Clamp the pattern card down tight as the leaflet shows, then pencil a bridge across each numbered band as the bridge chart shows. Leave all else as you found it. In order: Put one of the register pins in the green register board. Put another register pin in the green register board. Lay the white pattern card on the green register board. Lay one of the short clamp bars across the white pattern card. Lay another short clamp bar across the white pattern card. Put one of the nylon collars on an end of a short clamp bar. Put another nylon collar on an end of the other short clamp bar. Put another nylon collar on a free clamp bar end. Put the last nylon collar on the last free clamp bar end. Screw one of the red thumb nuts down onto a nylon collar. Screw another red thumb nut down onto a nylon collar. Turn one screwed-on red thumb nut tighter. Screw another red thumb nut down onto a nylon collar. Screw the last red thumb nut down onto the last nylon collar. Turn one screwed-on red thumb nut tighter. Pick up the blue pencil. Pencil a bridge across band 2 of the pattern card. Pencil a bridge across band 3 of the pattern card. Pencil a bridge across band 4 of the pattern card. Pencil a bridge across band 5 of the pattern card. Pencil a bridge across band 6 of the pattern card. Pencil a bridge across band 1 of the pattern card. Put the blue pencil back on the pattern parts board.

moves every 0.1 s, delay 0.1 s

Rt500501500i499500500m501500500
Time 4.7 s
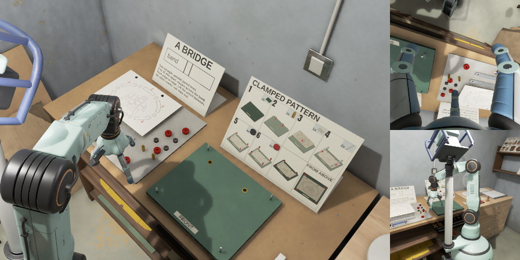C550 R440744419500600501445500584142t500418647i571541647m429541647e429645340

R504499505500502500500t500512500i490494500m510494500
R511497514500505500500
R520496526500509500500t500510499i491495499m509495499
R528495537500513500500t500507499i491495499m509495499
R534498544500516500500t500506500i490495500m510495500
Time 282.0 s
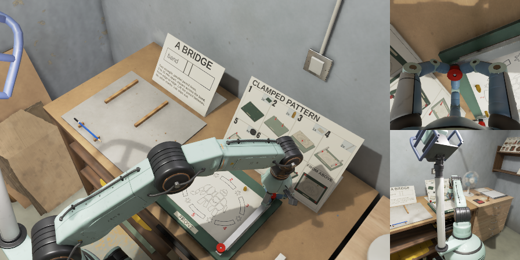C550 R566774404500600499405501531021t500481632i516509632m486510631e486692378

R501499500501555500500t500514491i481489485m517488486
R500499499501555500500
R500499499500555500500
R500499499500555500500m516487486
R500499499500554500500
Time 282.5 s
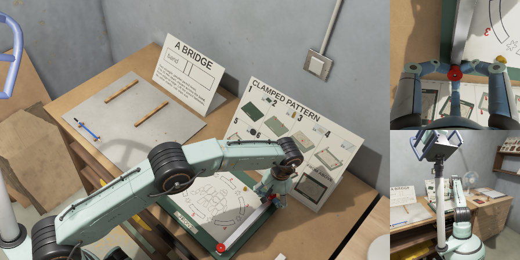C550 R566774404500600500478500597020t500482631i516509631m486510631e486691378

R500499499500555501500
R500499499501555501500
R500499499501556500500
R499499499500555500500
R499499500500554500500
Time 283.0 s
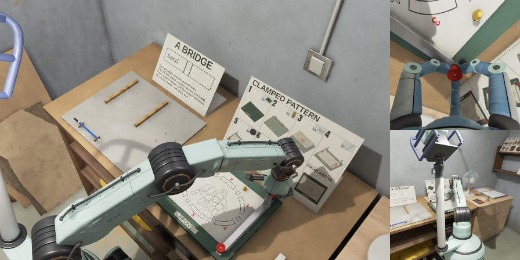C550 R566774404501600501573499569020t500482631i516509631m486509631e486691377

R499499500500554500500
R499499500501555500500
R499499500501554500500
R499499500500554500500
R499499500500550500500
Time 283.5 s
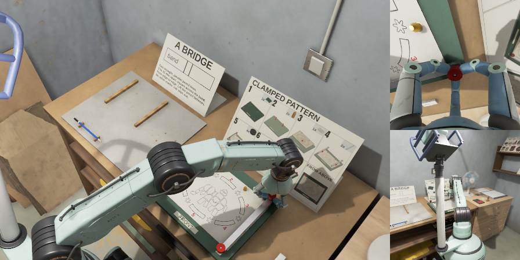C550 R566774404501600501597499474020t500482631i516509631m486509631e485691377

R499499500500544500500
R499499500500542500500t500514490i482488484m515486486
R499499501500542500500
R499499501500542500500
R500499501500541500500
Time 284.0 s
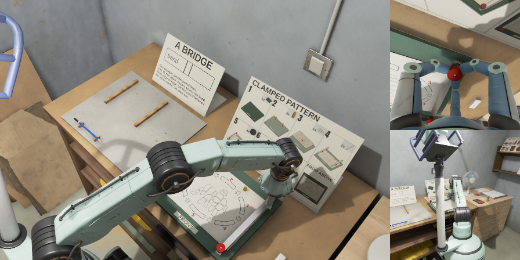C550 R566774404501600500546500411020t500482631i516508631m486510631e485690377

R500499501500542500500
R500499501500542499500
R500499501500542499500
R500499501500542500500i480490485m514484487
R501499501500542500500
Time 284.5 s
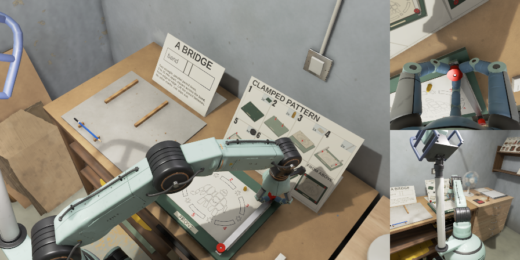C550 R566774404502600500471501404020t500481631i518506631m487511631e485690378

R501499501500541500500i479492485m512482487
R501499500500532500500
R501499500500521500500
R500500500500495500500
Ri477495485m510480487
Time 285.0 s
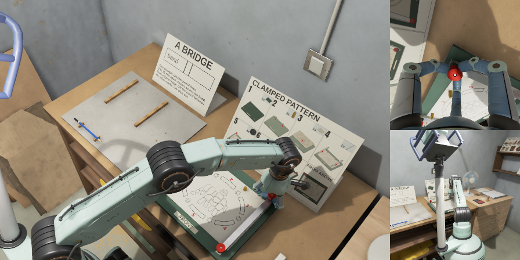C550 R566774404502600500426501433020t500481631i519505631m487509631e485690378

Ri477494484m514488488
hold
Rm516494489
Rt500510494i484494490m512495493
Rt500503498i495498497m504498498
Rt500499500i501500500m499500500
Rt500497500i502502500m497501500
Rt500496500i502502500m496502500
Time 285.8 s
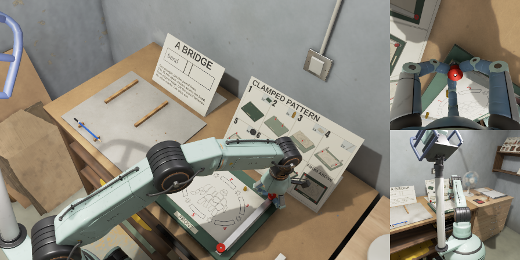C550 R566774404501600500433501426024t500479632i520507632m482503631e485690378

hold
Rm498501500
Ri500502500m498503500
Rt500499501i500503501m499505501
Rm500506502
hold
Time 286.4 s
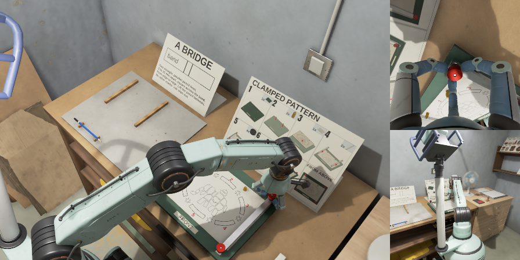C550 R566774404501600500433501426031t500476632i521511632m479508631e485690378

Ri500501500m500503501
hold
R500499500500498500500t500498500i502502500m498502500
R500496500500492500500
R500491500500483500500i501501500m499501500
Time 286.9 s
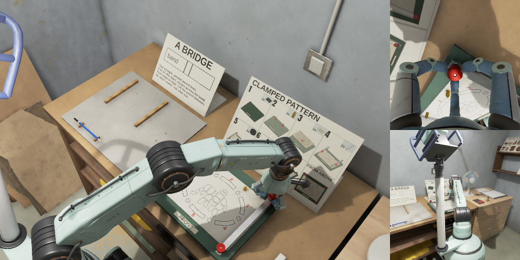C550 R566774404501600500435501424034t500475632i522512633m478512633e485690378

R500486500500472500500
R499483499500465500500
R496484496500460500500
R493488493500457500500
R489492489500455500500
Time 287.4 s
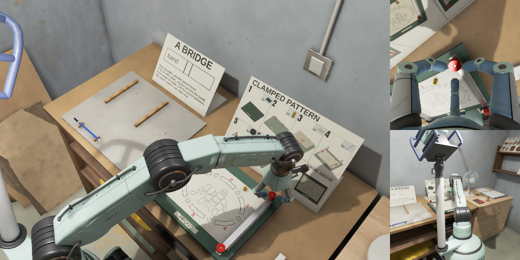C550 R564767403502600500490500400036t500474632i522513633m477513633e482685376

R486496486500456500500
R485497484500456500500
R484497483500455500500
R484498484500455500500
R484498484500455500500
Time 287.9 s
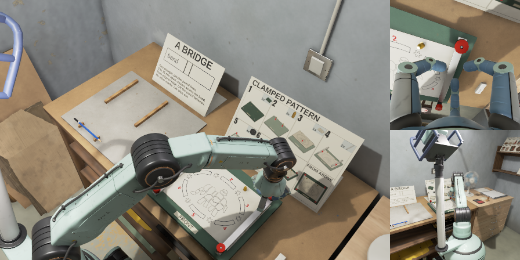C550 R558765396502600501561500420036t500474632i522513633m477513633e477677373

R485498484499455500500
R485497484499455500500
R484497485500455500500
R484498485500455500500
R485499484499455500500
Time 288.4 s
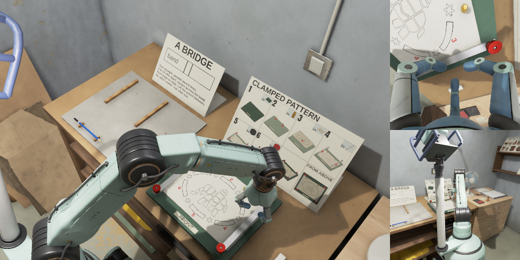C550 R548763386502600502600498501036t500474632i522513633m477513633e468667369

R485499484499455500500
R485499484500456501500
R484500484500456501500
R485501485499456500500
R485502485499455500500
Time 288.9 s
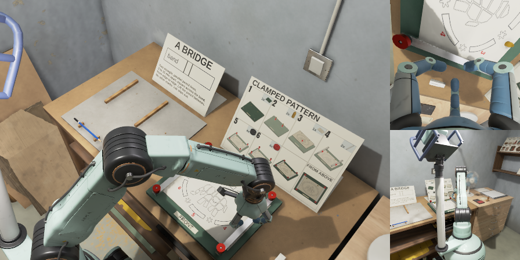C550 R540763378500600501566499575036t500474632i522513633m477513633e462661366

R485502485500455500500
R484502484500455500500
R484502485499456500500
R484502485499455500500
R485502485500455500500
